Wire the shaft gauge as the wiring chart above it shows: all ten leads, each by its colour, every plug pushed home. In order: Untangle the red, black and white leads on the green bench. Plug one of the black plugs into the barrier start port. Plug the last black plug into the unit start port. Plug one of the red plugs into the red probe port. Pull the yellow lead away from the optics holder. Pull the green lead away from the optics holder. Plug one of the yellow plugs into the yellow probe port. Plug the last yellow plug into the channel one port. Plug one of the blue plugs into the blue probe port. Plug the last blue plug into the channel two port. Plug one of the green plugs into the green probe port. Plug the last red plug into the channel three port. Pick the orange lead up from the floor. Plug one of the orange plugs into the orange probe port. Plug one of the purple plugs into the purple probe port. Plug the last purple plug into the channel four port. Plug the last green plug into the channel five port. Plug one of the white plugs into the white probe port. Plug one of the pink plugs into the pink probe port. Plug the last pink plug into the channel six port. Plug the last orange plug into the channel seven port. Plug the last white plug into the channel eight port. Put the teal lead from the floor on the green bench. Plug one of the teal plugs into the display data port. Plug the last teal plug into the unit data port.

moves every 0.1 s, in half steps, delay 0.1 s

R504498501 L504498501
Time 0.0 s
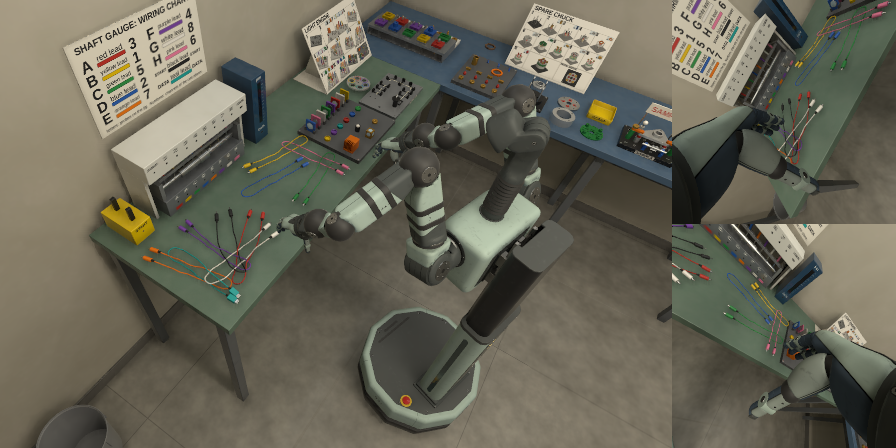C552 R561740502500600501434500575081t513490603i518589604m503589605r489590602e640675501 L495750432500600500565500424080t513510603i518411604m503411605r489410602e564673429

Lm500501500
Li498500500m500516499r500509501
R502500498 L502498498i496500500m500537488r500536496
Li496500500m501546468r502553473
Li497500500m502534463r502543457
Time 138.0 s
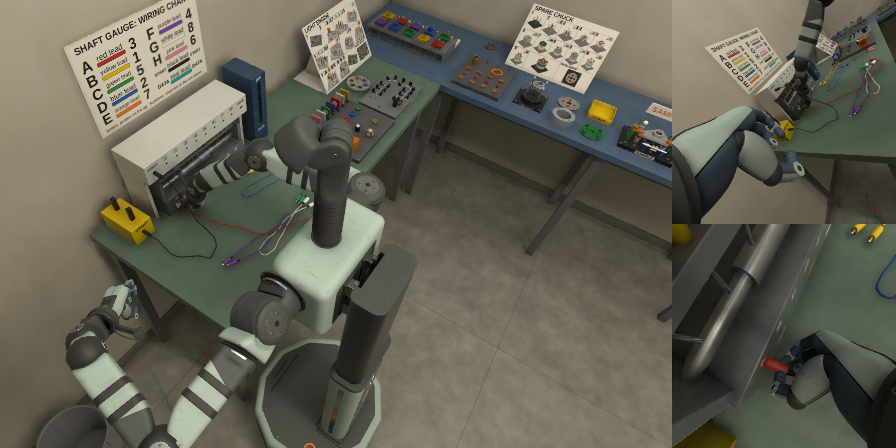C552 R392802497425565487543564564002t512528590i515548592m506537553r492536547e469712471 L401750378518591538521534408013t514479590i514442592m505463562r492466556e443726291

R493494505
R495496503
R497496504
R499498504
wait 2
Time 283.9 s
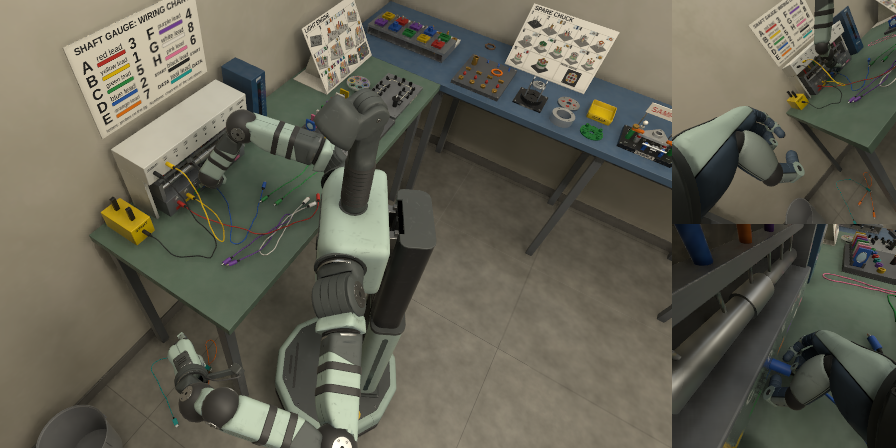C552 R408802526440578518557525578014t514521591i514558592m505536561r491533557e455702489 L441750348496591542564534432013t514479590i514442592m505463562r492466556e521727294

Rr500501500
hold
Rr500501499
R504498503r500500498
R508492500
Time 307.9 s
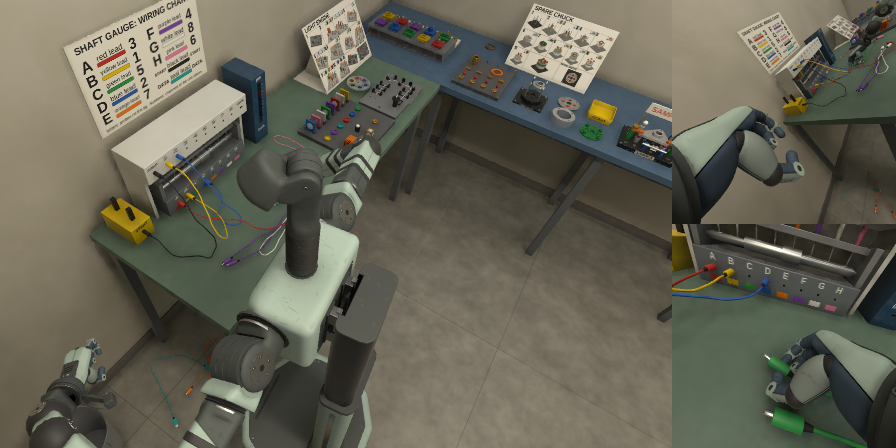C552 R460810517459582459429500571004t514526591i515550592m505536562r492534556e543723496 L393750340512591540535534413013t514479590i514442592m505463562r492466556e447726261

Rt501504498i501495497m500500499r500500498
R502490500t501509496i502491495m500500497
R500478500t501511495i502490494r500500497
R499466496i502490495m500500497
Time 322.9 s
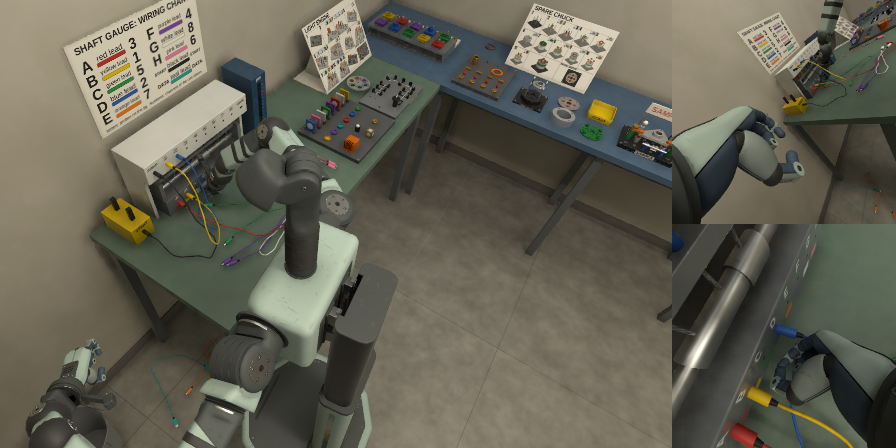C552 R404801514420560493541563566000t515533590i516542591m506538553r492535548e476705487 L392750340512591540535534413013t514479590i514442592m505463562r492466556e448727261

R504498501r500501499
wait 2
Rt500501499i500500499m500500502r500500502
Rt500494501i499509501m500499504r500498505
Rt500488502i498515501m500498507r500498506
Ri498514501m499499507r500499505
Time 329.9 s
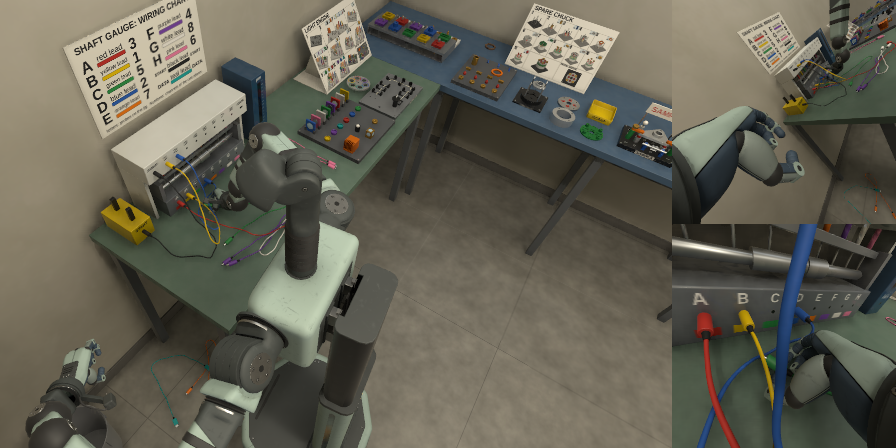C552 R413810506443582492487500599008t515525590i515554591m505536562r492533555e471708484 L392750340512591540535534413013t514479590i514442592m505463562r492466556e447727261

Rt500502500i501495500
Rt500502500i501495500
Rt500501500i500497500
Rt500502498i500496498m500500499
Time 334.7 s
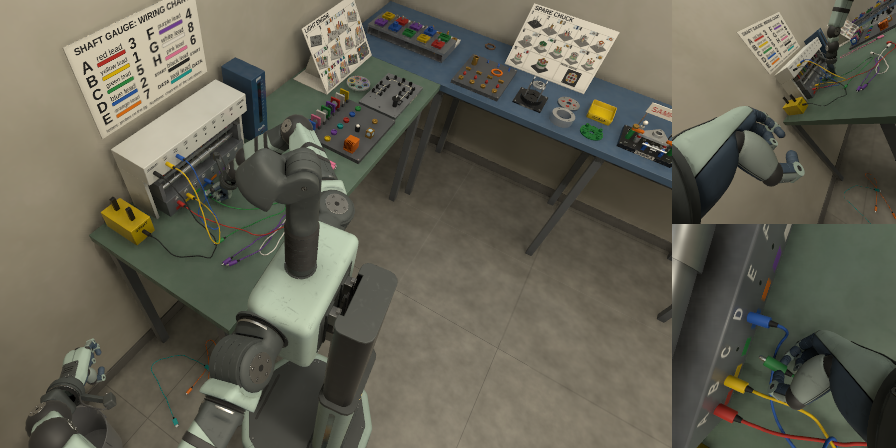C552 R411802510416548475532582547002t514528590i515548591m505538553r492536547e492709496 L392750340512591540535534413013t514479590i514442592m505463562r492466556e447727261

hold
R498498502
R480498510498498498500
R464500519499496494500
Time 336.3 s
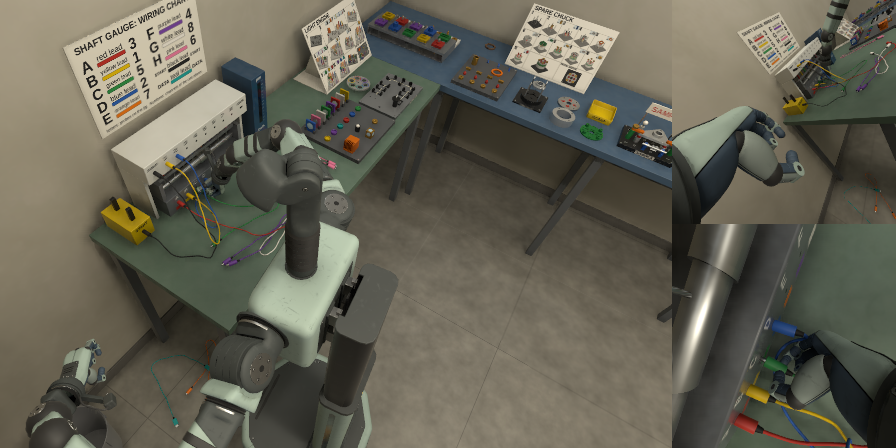C552 R404802514418550473534581547002t513528590i515548592m505538552r492536547e484711493 L392750340512591540535534413013t514479590i514442592m505463562r492466556e447726261

R490492510
R486490509
R484490511
R482488511
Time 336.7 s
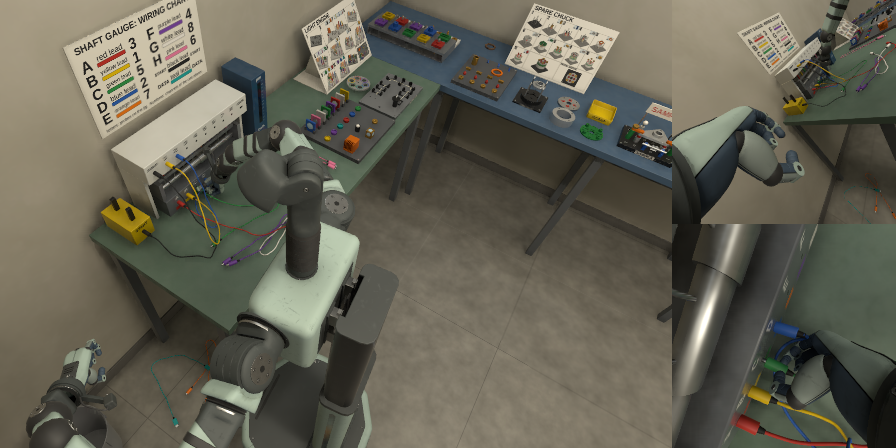C552 R404802515418551473535581547002t512528590i515548592m505538552r492536547e483712492 L393750340512591540535534413013t514479590i514442592m505463562r492466556e447726261

R479488512
hold
hold
hold
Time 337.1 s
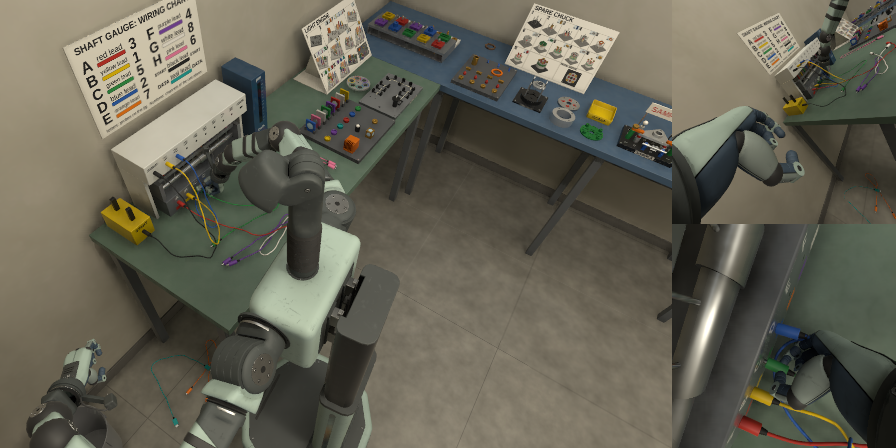C552 R403802515418551474535581546002t512528590i515548592m505538552r492536547e482712492 L393750340512591540535534413013t514479590i514442592m505463562r492466556e447726261

R482490509
R484492509
R486492508
R488494508
R491494506
R491494506
hold
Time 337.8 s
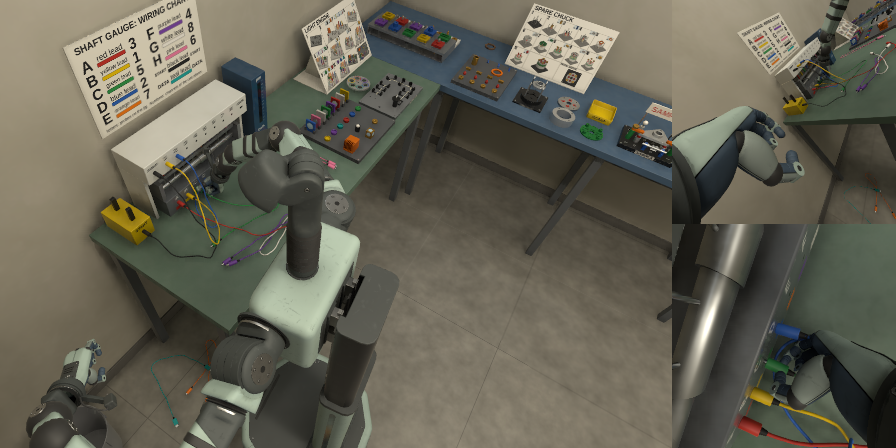C552 R404802515418550474535581547002t512528590i515548592m505538552r492536547e483712492 L393750340512591540535534413013t514479590i514442592m505463562r492466556e447726261

hold
R491494506t504516492i503485490m500500501r500500501
R491494504t503507496i501494495m500499504r500499504
R491494504500498502500t502497501i499506499m500499507r500498506
Rt502493501i499509500m500500507r500499505
Rt502492501i499509500m500501504r500499506
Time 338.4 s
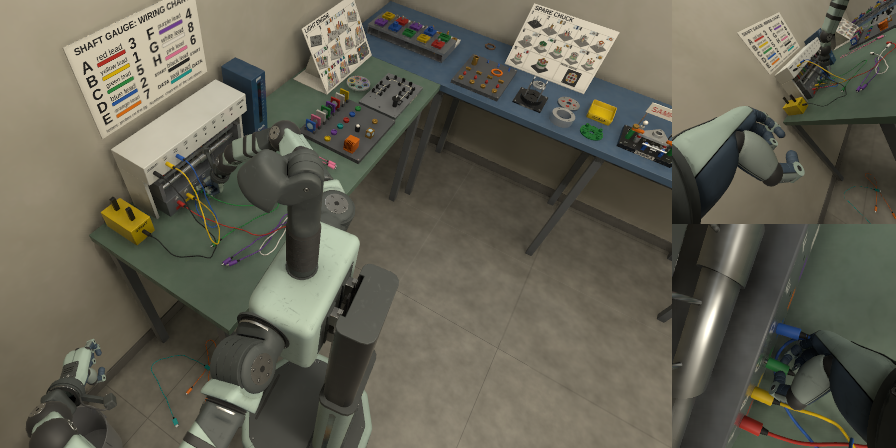C552 R403801515417550474535582546007t513526590i515553591m505536559r492534552e483712492 L392750340512591540535534413013t514479590i514442592m505463562r492466556e447726261

Ri499507500m500500504r500499505
Rt500498500i499504500r500499505
R497496504
hold
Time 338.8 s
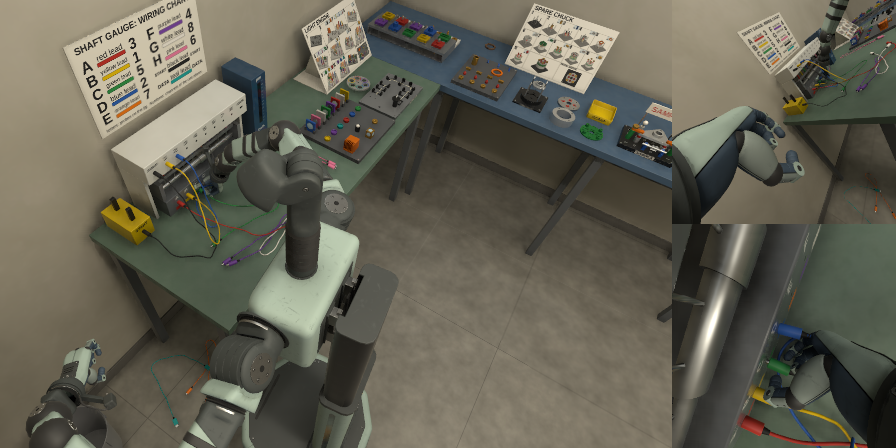C552 R403801515417550474535582546015t514520591i514561591m505536562r492533557e483712492 L393750340512591540535534413013t514479590i514442592m505463562r492466556e447726261

Rr499501500
Ri500498501
hold
Ri500497500r500500499
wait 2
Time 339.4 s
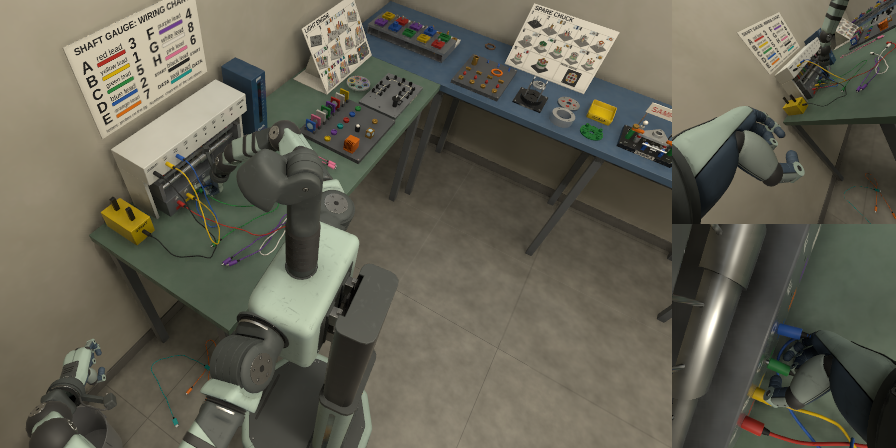C552 R403801515417550474535582546015t514520591i514559592m505536563r491534557e483712492 L393750340512591540535534413013t514479590i514442592m505463562r492466556e447726261

Ri500498500
hold
R500498500502496502500r501501499
R505498497i500499499
R510500492504494503500
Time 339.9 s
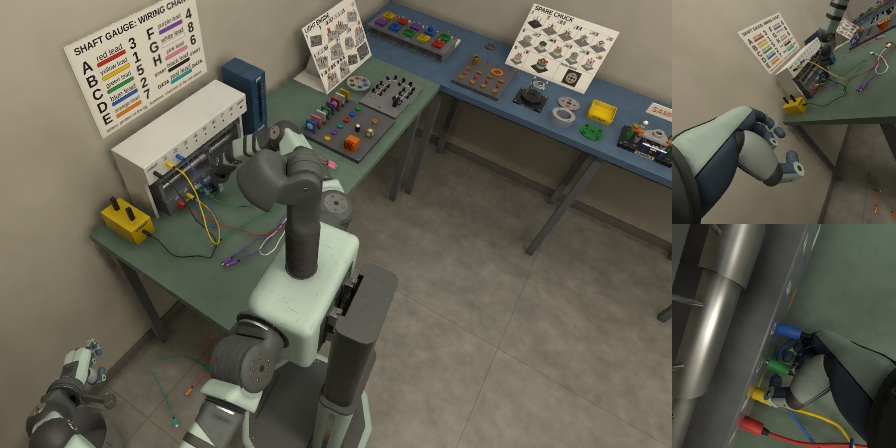C552 R403801515417549474534582547014t514521591i514557592m505536563r492534555e484712493 L392750340512591540535534413013t514479590i514442592m505463562r492466556e447726261

R512500490504494503500
R513500488
R512500490502496502500r500499500
R509500494r499499500
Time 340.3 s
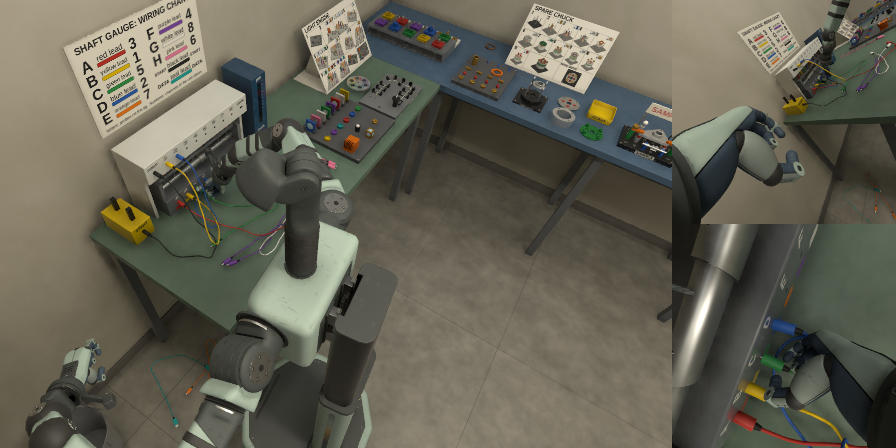C552 R405802513417548472531581549013t514521591i514557591m505536563r492534555e486711494 L392750340512591540535534413013t514479590i514442592m505463562r492466556e447727261

R507500497i500501501
hold
Rr500500501
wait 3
R504500499
hold
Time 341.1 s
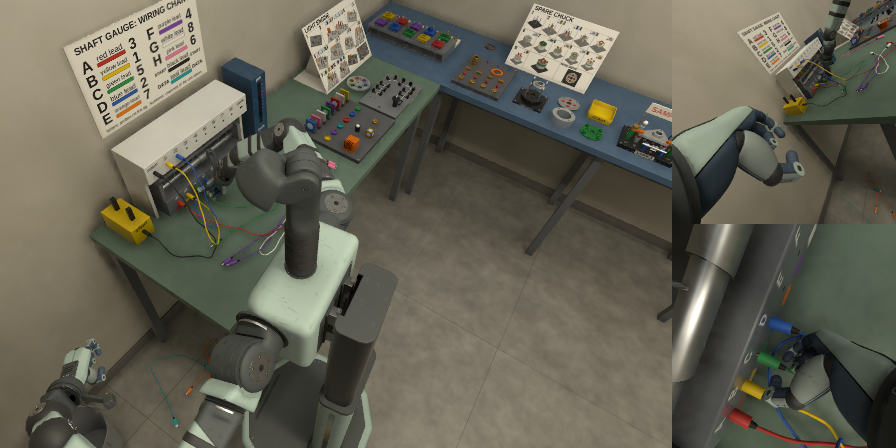C552 R406802513417548472531581549014t514521591i514558592m505536563r491534556e487711494 L392750340512591540535534413013t514479590i514442592m505463562r492466556e447727261

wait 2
Rt500501500i500498500
Rt501505500i501495500
Ri501494500
Ri500494500
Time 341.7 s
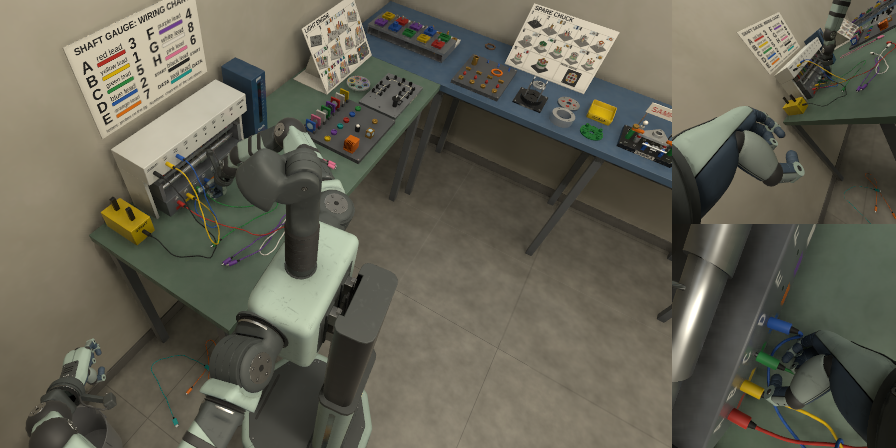C552 R406802513417548472531581549008t514524591i515554592m505536563r491534556e487711494 L392750340512591540535534413013t514479590i514442592m505463562r492466556e447727261

Rt500502500i500494500
Rt500502500i501494500
Rt500502500i501494500
Rt500503500
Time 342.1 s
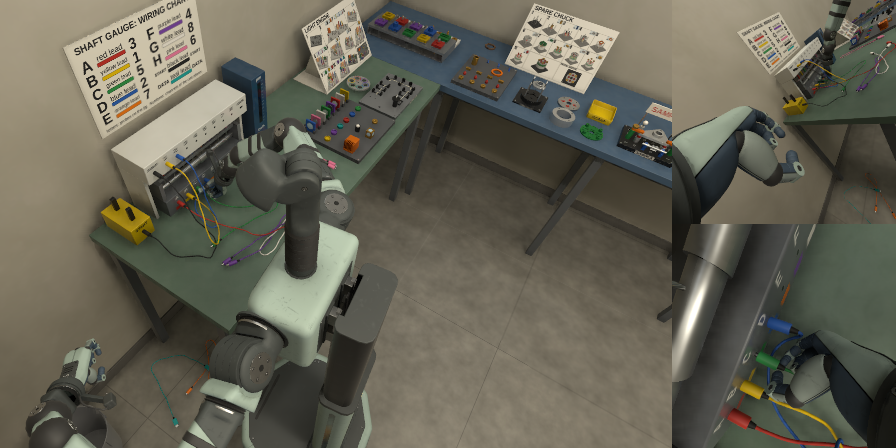C552 R406802513417548472531581549003t515527591i516548592m505536563r491534556e487711494 L392750340512591540535534413013t514479590i514442592m505463562r492466556e447727261

Rt500503500i500500499
R500496498500500502500t500504500
Rt500501499i500496498r500500499
R502498500t500503497i501493497m500500498r500500498
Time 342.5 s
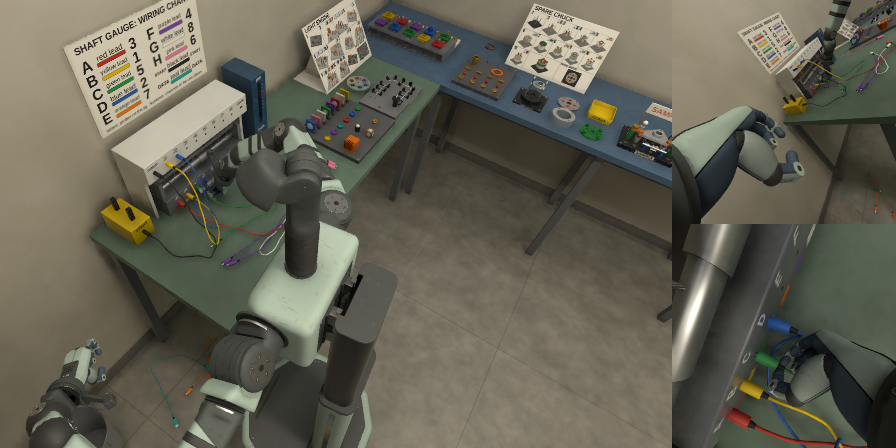C552 R406802512417548471530582549000t515529591i515547592m505536563r491534556e487711494 L392750340512591540535534413013t514479590i514442592m505463562r492466556e447727261

Rt500501498i501494498m500500497r500500497
hold
Rm500500497r500500498
Rr500501498
Rm500500498
R500496502r500501499
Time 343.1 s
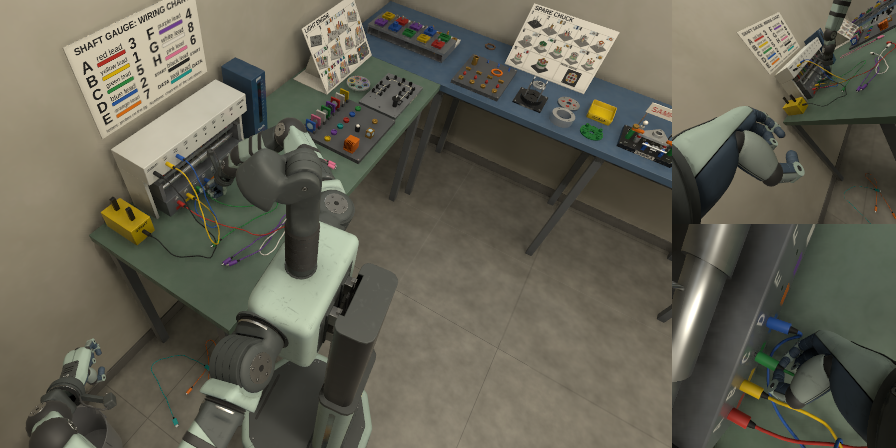C552 R406802513417548471530582549000t515528590i516545592m505537558r491534551e487711494 L392750340512591540535534413013t514479590i514442592m505463562r492466556e447727261

R499492504t501503499i501496498m500500499
R495490507t501504499i501495498m500501498r500500499
R486490509t500505498m500500498r500501498
R479490512i501494497m500500498
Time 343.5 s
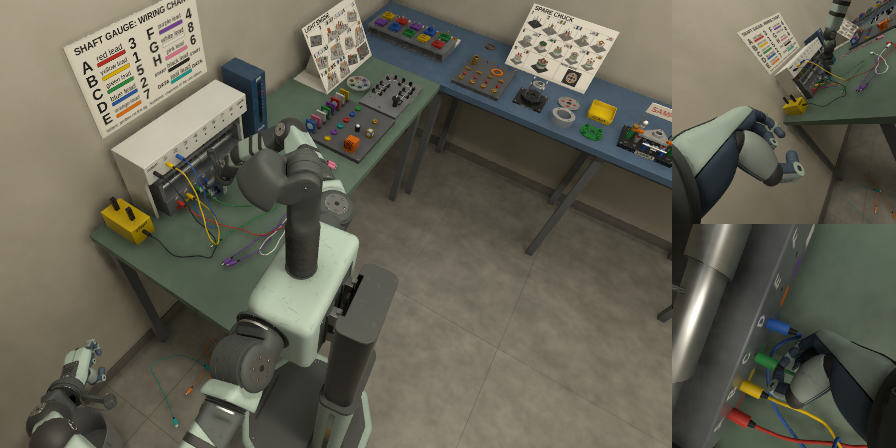C552 R406801513417548471531582549000t515529590i516545592m506537556r491535550e487711494 L393750340512591540535534413013t514479590i514442592m505463562r492466556e447727261

R475490511t500505498i501493496m500500498r500501498
R478490510
Rt501505498m500501498r500500498
R482488509
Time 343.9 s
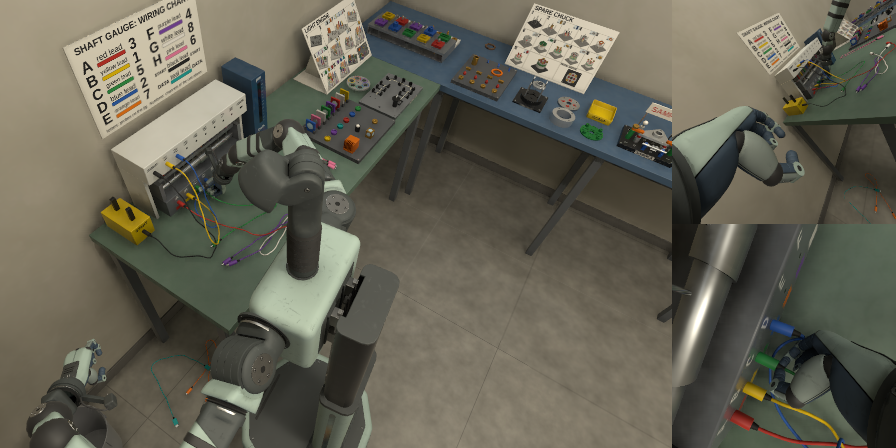C552 R406801513418549471532582548000t514530590i516546592m506537554r491536548e485711493 L393750340512591541535534413013t514479590i514442592m505463562r492466556e447726261

R484490509
R488490508
R491492506
hold
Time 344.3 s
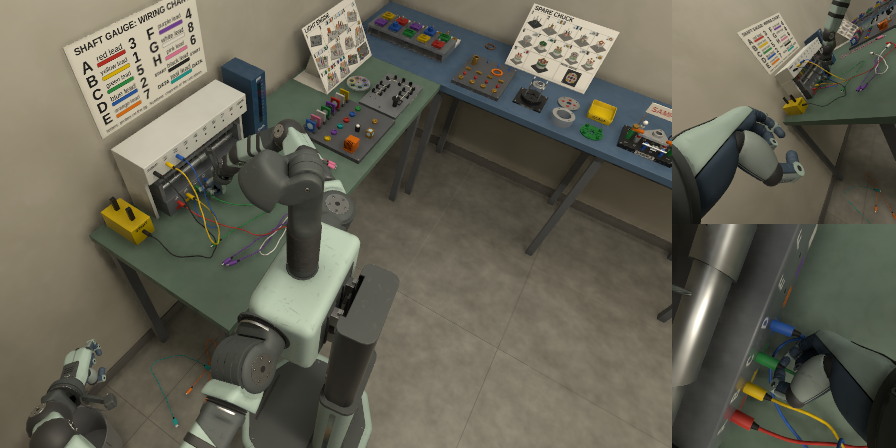C552 R406802513417549471531582549000t514530590i516545592m506538553r491536547e486711494 L393750340512591540535534413013t514479590i514442592m505463562r492466556e447726261

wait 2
Rt501502499i501496498m500500501r500500501
Rt500496501i500504499m500499505r500499504
Rt500492502i499511500m500499509r500498507
Rt500491501i499512500r500500506
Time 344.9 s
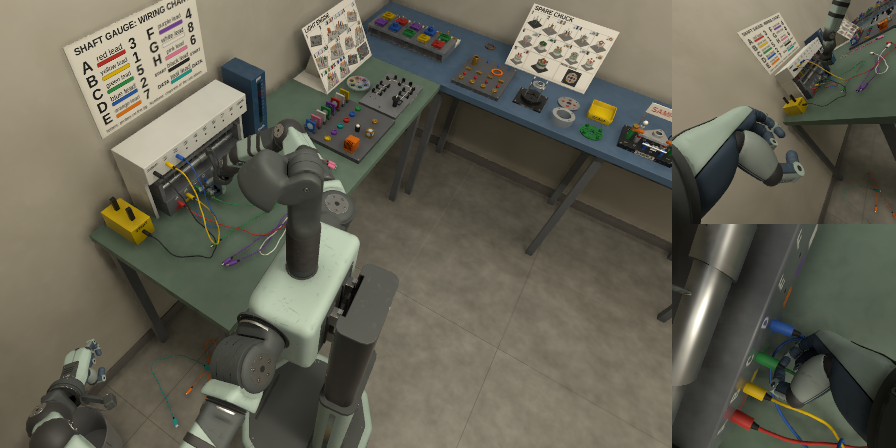C552 R405801514417548472531582549001t513529589i515548592m506537556r491535549e485711494 L393750340512591540535534413013t514479590i514442592m505463562r492466556e447726261

Ri499509500r500499506
Ri499506500r500499505
Rm499500501
Ri500502499m499500501r500500502
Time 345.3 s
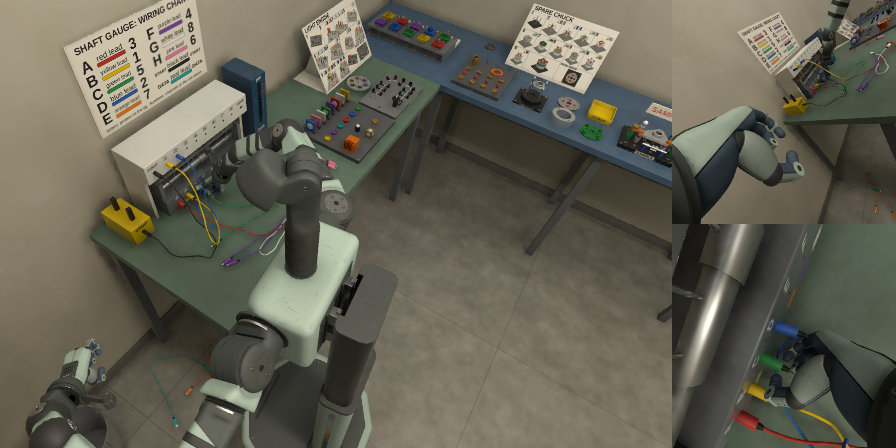C552 R404801514417548472531582549015t514521590i514560592m506537562r491533557e485711494 L392750340512591540535534413013t514479590i514442592m505463562r492466556e447726261

Ri500500499
Rm500500501
Ri500498500r500500499
hold
Ri500498501
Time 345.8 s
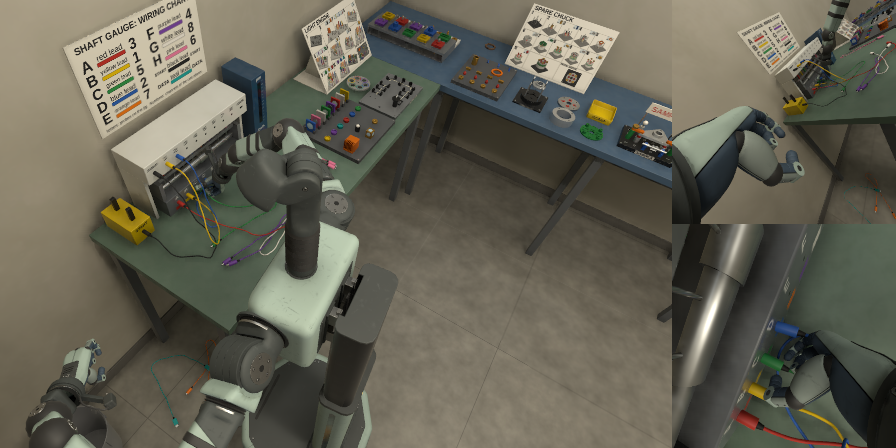C552 R404801514417548472530582549015t514521590i514560591m505537563r491534557e486711494 L392750340512591540535534413013t514479590i514442592m505463562r492466556e447726261

Ri500498501
R502496500m501500501r500500499
R510492502i500498500
R520488504
R535484499m500500499
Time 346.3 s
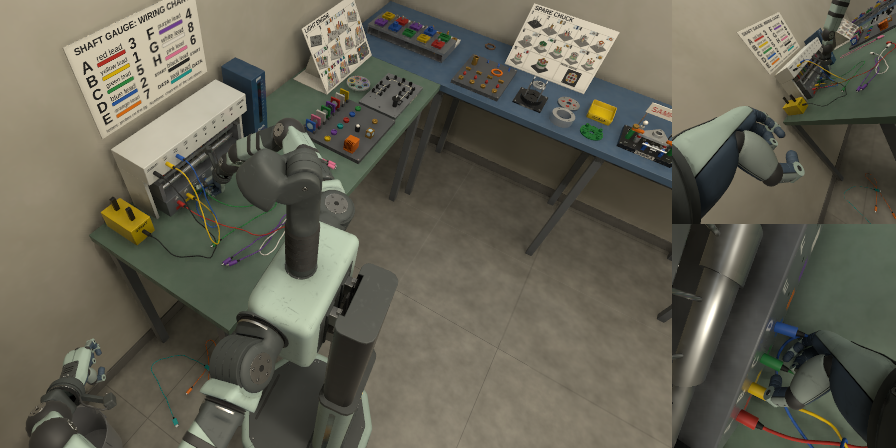C552 R405800514417548472530582549013t514521590i514558592m506537563r491534556e487710494 L392750340512591540535534413013t514479590i514442592m505463562r492466556e447727261

R553480492502500498500
R568480477502502498500
R579484469505506497500i500501500
R592488467510512492500
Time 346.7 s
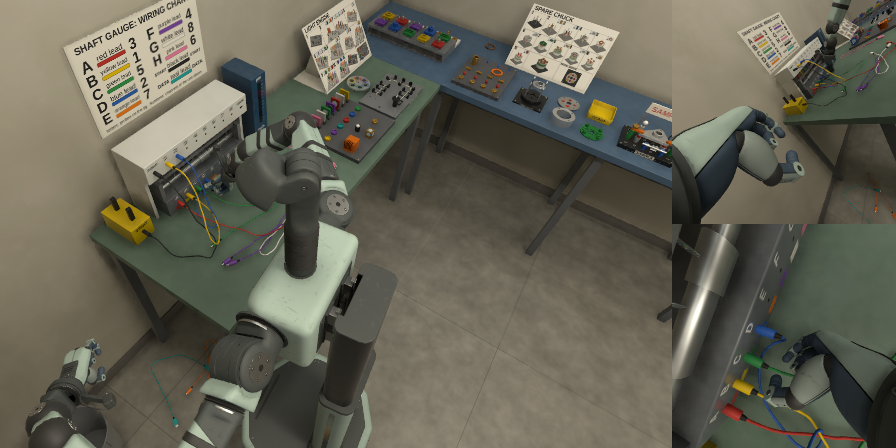C552 R416796512417549474531581550013t514521590i514557592m506537562r492534556e500704498 L392750340512591540535534413013t514479590i514442592m505463562r492466556e448727261

R601492471513518486500
R609494474515524485500
R612496479518526483500
R616498480518528481500e547496501
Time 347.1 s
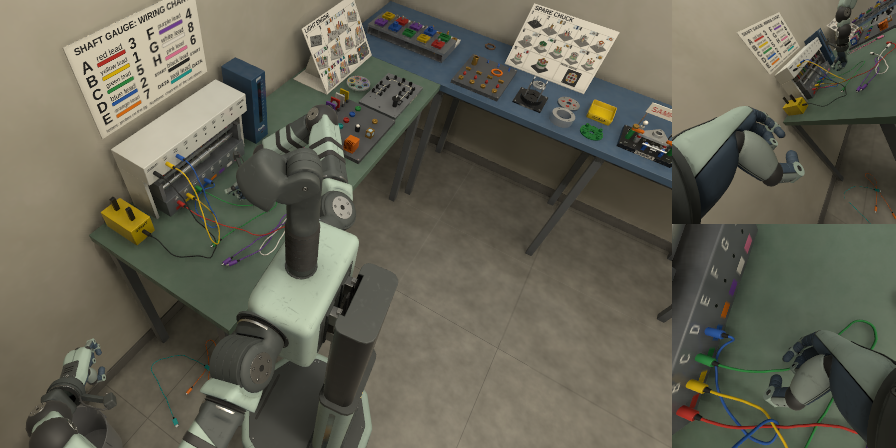C552 R437795507419558490545572552014t514521590i514558592m506537562r491534556e513701499 L392750340512591540535534413013t514479590i514442592m505463562r492466556e447726261

R616498480518528479500e531498500
R614498479516528479500
R612498481515528476500
R609498485513528476500
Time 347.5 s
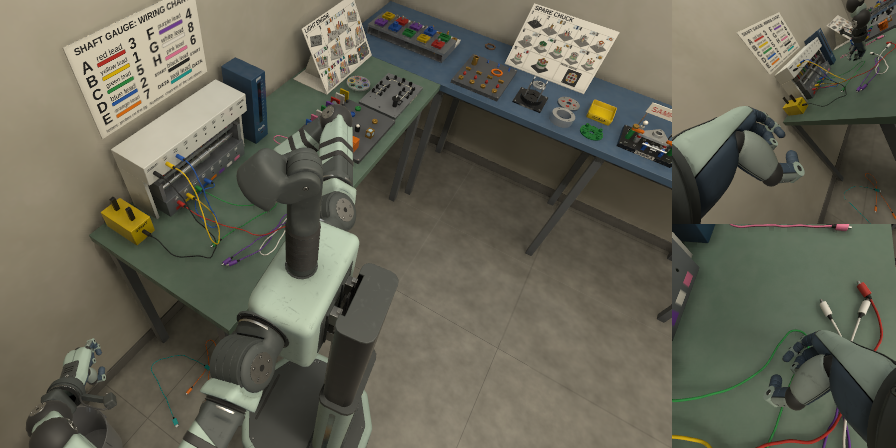C552 R461796504428568513565558549014t514521590i514558592m506537562r492534556e518699499 L393750340512591540535534413013t514479590i514442592m505463562r492466556e447726261

R602496491513528476500
R590498499513528474500
R578498509512530472500
R566500515510530471500
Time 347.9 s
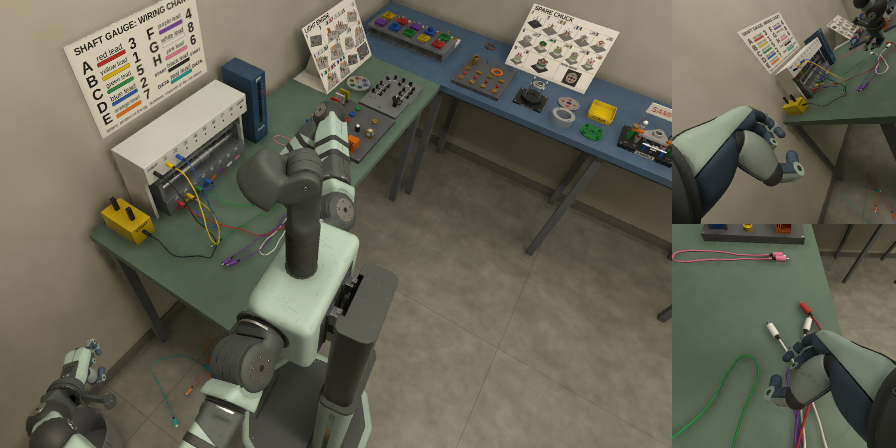C552 R482796503445577532582541540014t514521590i514558592m506537562r491534556e508695497 L393750340512591540535534413013t514479590i514442592m505463562r492466556e447726261

R562500518507530473500e436490485
R561500520505530473500e442492485
R561498522506530471500e450496486
R561498522504530470500e454500487
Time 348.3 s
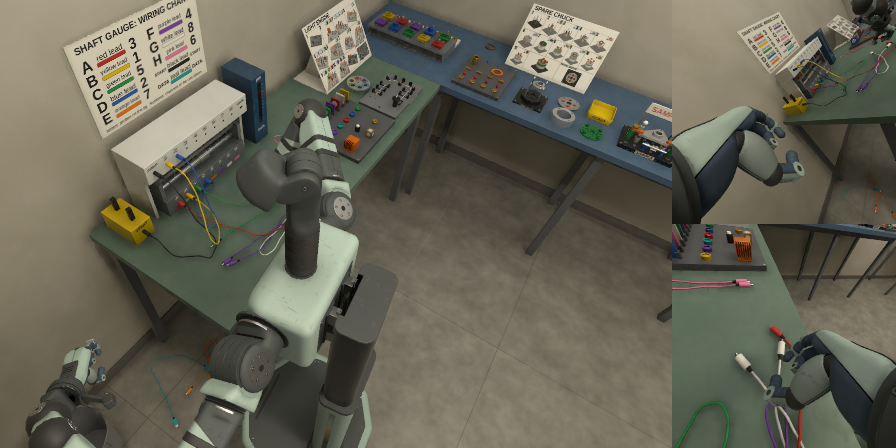C552 R495796508470584546595522522014t514521590i514558592m506537562r491534556e497694494 L392750340512591540535534413013t514479590i514442592m505463562r492466556e447726261

R555502521501528472500e461506490
R548510524500524478500e476518497
R540520526500520482500
R526526525498512487500
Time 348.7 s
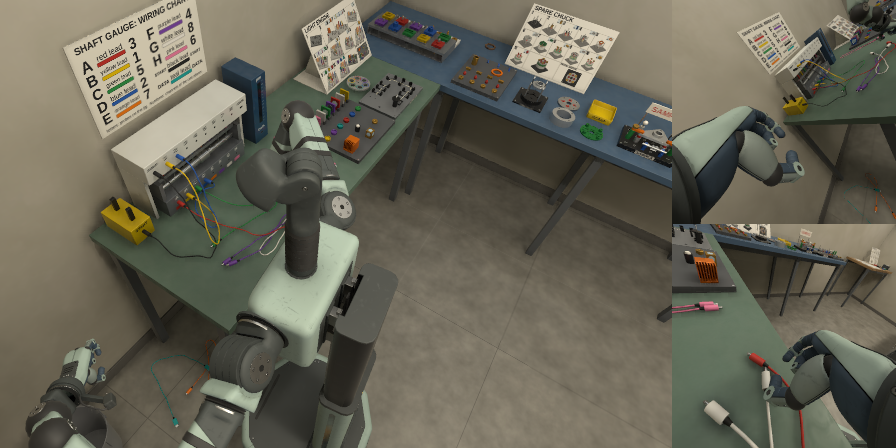C552 R506797513495586550600504504014t514521590i514558592m506537562r491534556e491697494 L392750340512591540535534413013t514479590i514442592m505463562r492466556e447726261

R513526519
hold
hold
hold
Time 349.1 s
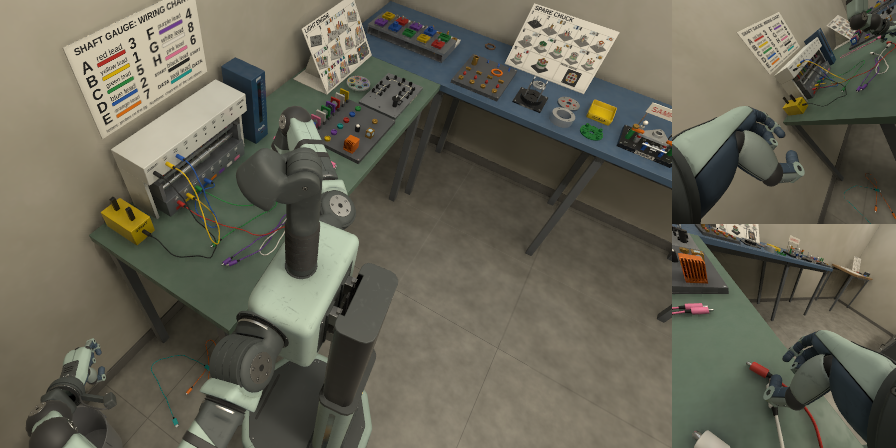C552 R508801516500587550600500500014t514521590i514558592m506537562r492534556e490700494 L392750340512591540535534413013t514479590i514442592m505463562r492466556e447726261

R502500500
R502500500500502500500
R505508507502502500500
R509518516504500501500
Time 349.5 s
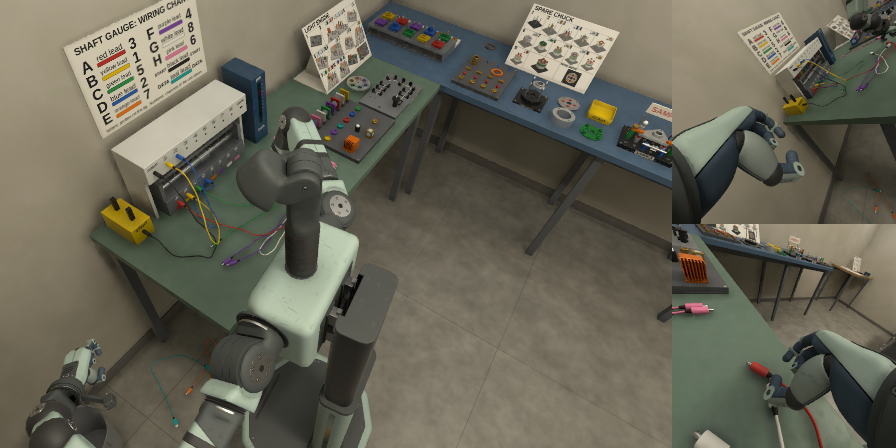C552 R508801516500587550600500500014t514521590i514558592m506537562r492534556e490701494 L392750340512591540535534413013t514479590i514442592m505463562r492466556e447726261

R512528521
R510532520502500500500
R507530516502500500500
R504524509
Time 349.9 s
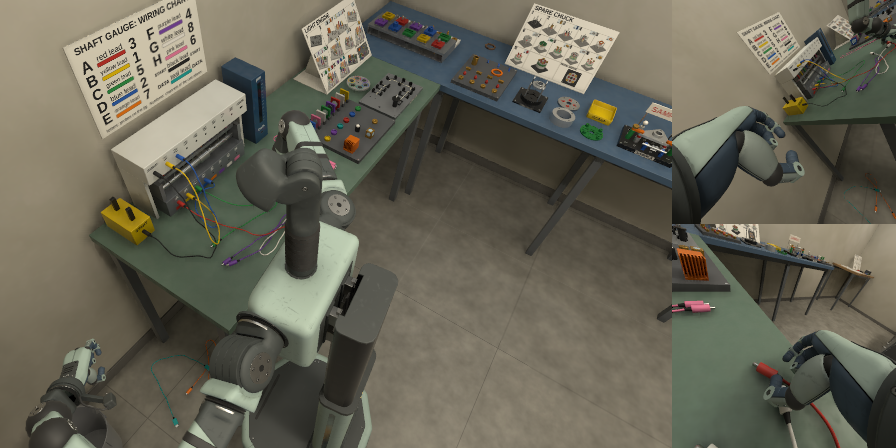C552 R510807520500586552600500499014t514521590i514558592m506537562r492534556e489707495 L392750340512591540535534413013t514479590i514442592m505463562r492466556e447726261

R502520502
R502516500
R502510500
hold
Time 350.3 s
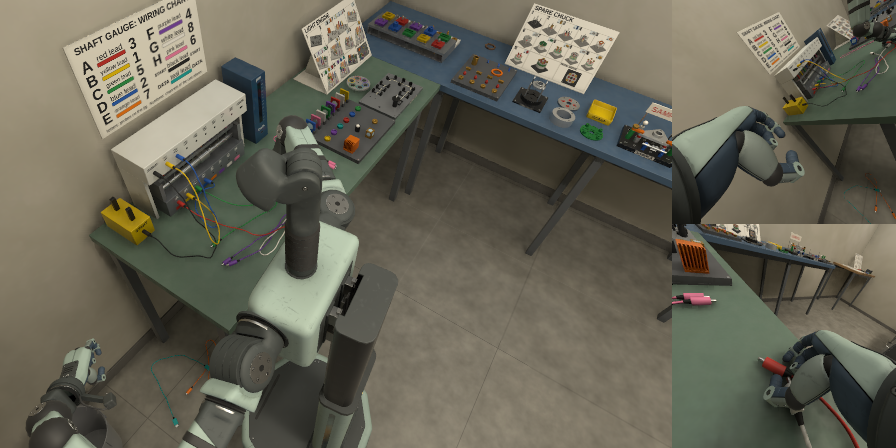C552 R510811521500585552600500500014t514521590i514558591m506537562r492534556e488710495 L392750340512591540535534413013t514479590i514442592m505463562r492466556e447726261

hold
hold
R502500502t500503500i500497500
R502498502t500505500i500495500
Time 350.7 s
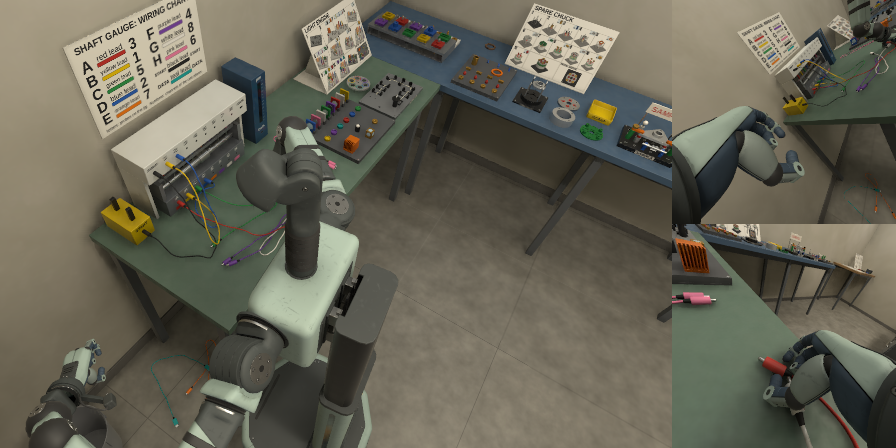C552 R510811521500585552600500500013t514521590i514558591m506537562r492534556e488710495 L392750340512591540535534413013t514479590i514442592m505463562r492466556e447726261

R502498502
Ri501495500
Ri501495500
Rt500502500i501495500
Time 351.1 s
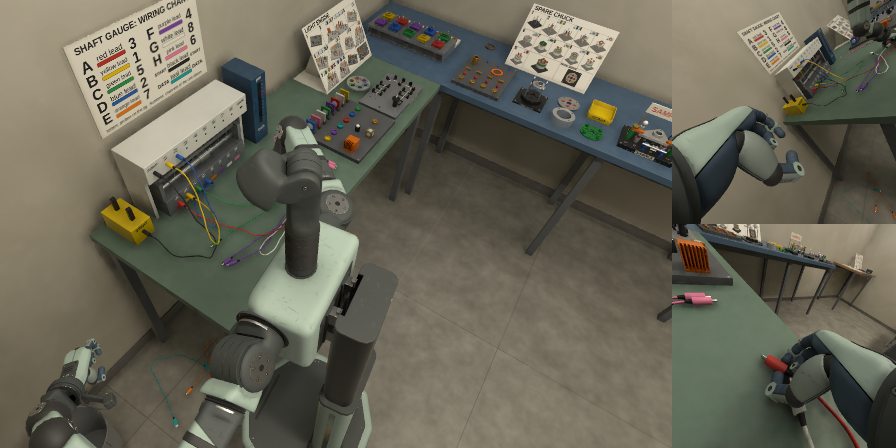C552 R510811522500585552600500500005t515526590i515551592m506537562r492534556e489709495 L392750340512591540535534413013t514479590i514442592m505463562r492466556e447726261

Rt500501500i500497500
R502498500t500502499i500496498m500500499r500500499
R502488500t501507497i501493496m500500497r500500497
R502476500t501510495i502491494
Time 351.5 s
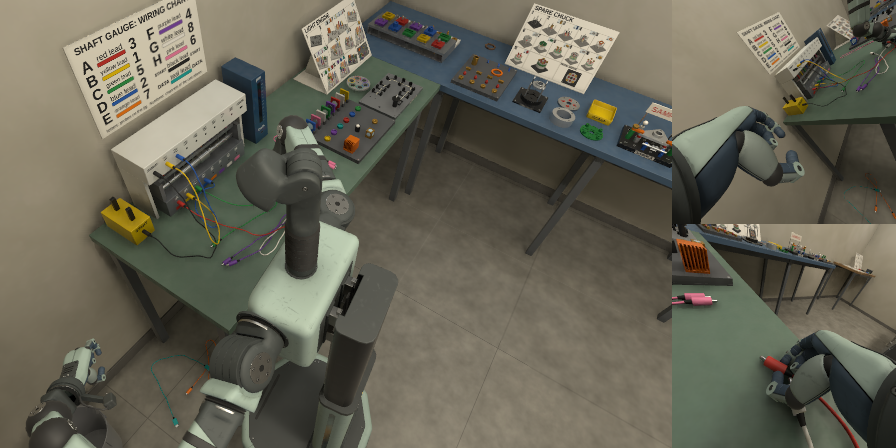C552 R510810522500585552600500500004t514526590i515549591m506537561r492534554e489708495 L392750340512591540535534413013t514479590i514442592m505463562r492466556e447726261

R502464498t501511495i502490495m500500497r500500498
R502458500m500500497r500500498
R502470500r500500498
Rm500500497r500500498
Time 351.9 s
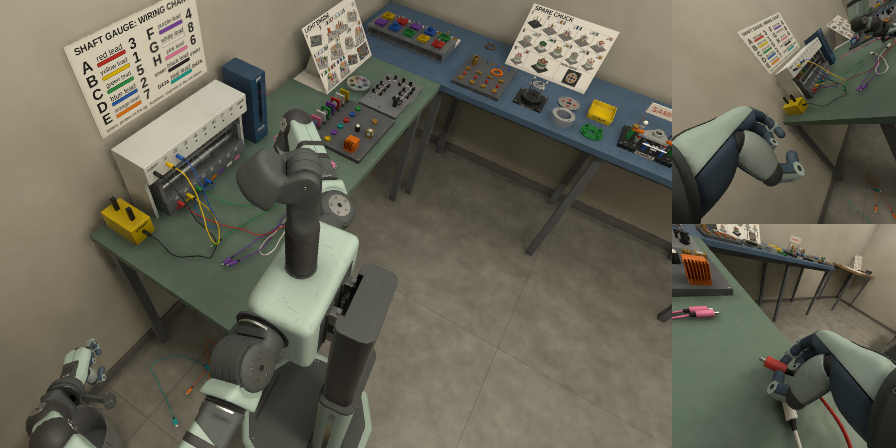C552 R510803522500585552600501500002t514527590i516548591m506537558r492534552e491703495 L392750340512591540535534413013t514479590i514442592m505463562r492466556e447726261

Rr500500498
hold
Rm500500498r500501498
hold
R491492496502496502500t502513493i502487492m500501498r500501498
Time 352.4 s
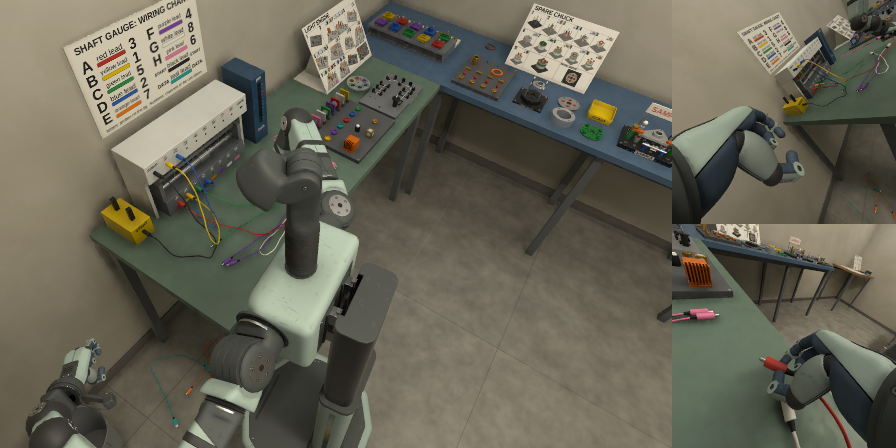C552 R510803522500585552600500500002t514527590i516548591m506537554r491534549e492702495 L392750340512591540535534413013t514479590i514442592m505463562r492466556e447726261

R473482495501490506500t502514493
R447470490499482514500t502515493i502486492r500501499
R425458487498476520500i502486491
R411450485498470522500
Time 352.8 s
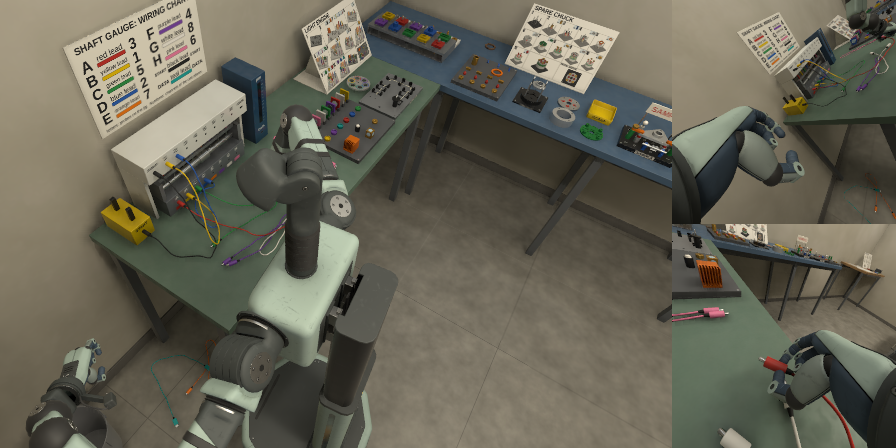C552 R504800521492585552600505506003t514528590i517548591m506538553r491535547e491698494 L392750340512591540535534413013t514479590i514442592m505463562r492466556e447726261

R407448484497468524500
R405448484495468524500e525448487
R405448486493468523500
R407448486491468523500
